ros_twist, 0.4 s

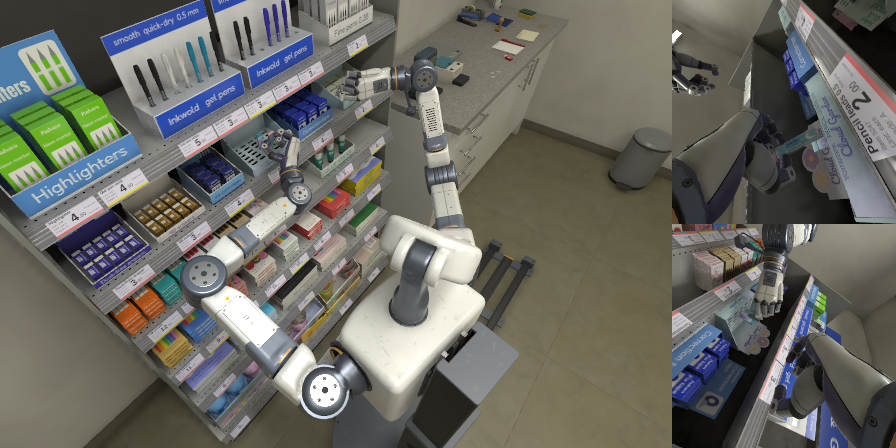R 595 -322 1405, 98 16 -14, -16 99 0, 23, tips 17 21 106, 16 74 108, 6 43 74, -10 40 66, -22 39 59. L 670 -101 1306, 94 19 29, -13 97 -21, 7, tips 17 -31 107, 18 -61 108, 6 -44 66, -10 -42 59, -21 -41 53. Base. Camera -150 353 1965, 50 -42 -75, -67 -74 -3

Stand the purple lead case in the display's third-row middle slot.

right_twist: {linear: {x: 0.000, y: 0.000, z: 0.000}, angular: {x: 0.00, y: 0.00, z: 0.00}}
right_gripper: {position: 0.023}
right_thumb: {thumb_x: 0.000, thumb_y: 0.000, thumb_z: 0.000}
right_index: {index_x: 0.000, index_y: 0.000, index_z: 0.000}
right_middle: {middle_x: 0.000, middle_y: 0.000, middle_z: 0.000}
right_ring: {ring_x: 0.000, ring_y: 0.000, ring_z: 0.000}
right_little: {little_x: 0.000, little_y: 0.000, little_z: 0.000}
left_twist: {linear: {x: 0.015, y: 0.002, z: -0.012}, angular: {x: 0.00, y: 0.00, z: 0.00}}
left_gripper: {position: 0.003}
left_thumb: {thumb_x: 0.000, thumb_y: 0.000, thumb_z: 0.000}
left_index: {index_x: 0.000, index_y: 0.000, index_z: 0.000}
left_middle: {middle_x: 0.000, middle_y: 0.000, middle_z: 0.000}
left_ring: {ring_x: 0.000, ring_y: 0.000, ring_z: 0.000}
left_little: {little_x: 0.000, little_y: 0.000, little_z: 0.000}
cmd_vel: {linear: {x: 0.000, y: 0.000}, angular: {z: 0.000}}
